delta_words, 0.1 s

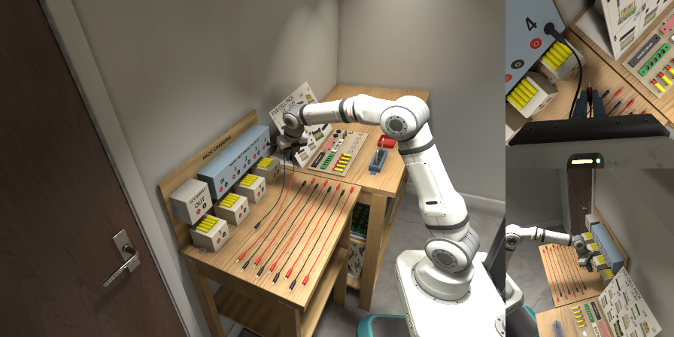R 73 673 1078, -10 94 33, 96 0 29, 10. Base. Camera 821, -7 55 83, 99 12 0

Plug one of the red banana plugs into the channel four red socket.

R left 7 up 20 away 2 ccw 10 close 9 B500500500
